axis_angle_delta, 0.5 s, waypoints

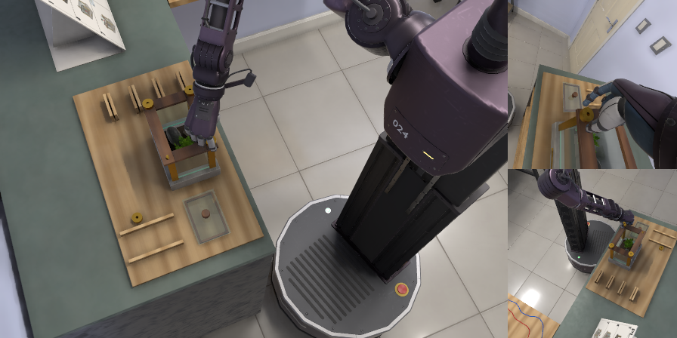R 303 -332 1039, 0 0 -100, 81 58 0, 11, tips 0 21 106, 26 54 106, 5 37 59, -8 34 54, -19 34 47. Base. Camera 592 127 2066, -28 -31 -91, -77 64 2

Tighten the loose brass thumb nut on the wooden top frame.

position: 0.0 0.0 0.0; gripper: 0.0; thumb: 0.9 1.3 -0.1; index: -0.5 -1.3 -0.3; middle: 0.0 0.0 0.0; ring: 0.0 0.0 0.0; little: 0.0 0.0 0.0
base: 0.0 0.0 0.0
